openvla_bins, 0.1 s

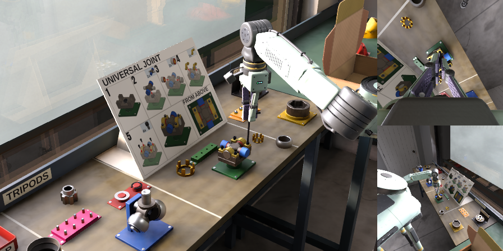R 180 -31 1498, 0 87 48, 29 46 -84, 4. Base. Camera 876, 0 -87 -49

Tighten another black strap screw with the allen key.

128 128 129 128 93 108 0 128 128 128
